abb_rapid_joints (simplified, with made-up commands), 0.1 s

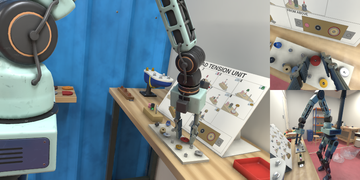R joints -30 40 -23 116 73 23 91, 531 136 38, 27 19 -94, 58 -81 0, 37. Torso joints 423. Base. Camera 84 -463 372, 36 90 -27, 93 -33 12
MoveAbsJ [-30.2,40.4,-23.2,115.9,72.9,22.8,90.8], v10, fine, tool0;
g_MoveTo 37.1;
Set_torso [423.4];
Set_base [0.0,0.0,0.0];

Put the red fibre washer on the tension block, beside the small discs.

MoveAbsJ [-30.1,40.3,-23.1,116.1,73.0,22.7,90.6], v10, fine, tool0;
g_MoveTo 0.2;
Set_base [-0.1,0.1,0.0];
